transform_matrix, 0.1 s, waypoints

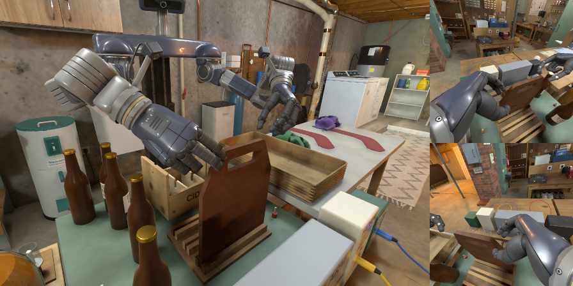R 726 -171 297, -8 71 -70, 99 12 0, 34, tips 15 22 125, 24 71 126, 6 71 125, -10 40 66, -22 39 59. L 670 36 308, 2 -66 -75, -100 2 -5, 34, tips 15 -23 124, 24 -71 125, 7 -71 126, -10 -40 66, -22 -39 59. Base. Camera 1034 -359 463, -78 51 -36, 53 85 3
right matrix: -0.084 0.993 -0.081 0.726 0.698 0.117 0.707 -0.171 0.711 0.003 -0.703 0.297; gripper: 0.034; thumb: 0.015 0.022 0.125; index: 0.024 0.071 0.126; middle: 0.006 0.071 0.125; ring: -0.010 0.040 0.066; little: -0.022 0.039 0.059
left matrix: -0.042 -0.999 0.023 0.670 -0.747 0.016 -0.665 0.036 0.664 -0.045 -0.747 0.308; gripper: 0.034; thumb: 0.015 -0.023 0.124; index: 0.024 -0.071 0.125; middle: 0.007 -0.071 0.126; ring: -0.010 -0.040 0.066; little: -0.022 -0.039 0.059
base: 0.000 0.000 0.000

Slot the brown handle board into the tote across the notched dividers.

right matrix: -0.084 0.993 -0.087 0.726 0.700 0.121 0.704 -0.171 0.709 -0.001 -0.705 0.297; thumb: 0.015 0.022 0.124; index: 0.024 0.072 0.125; little: -0.021 0.040 0.058
left matrix: 0.067 -0.995 0.071 0.700 -0.711 -0.098 -0.696 0.028 0.700 -0.004 -0.714 0.309; gripper: 0.033; index: 0.024 -0.071 0.126
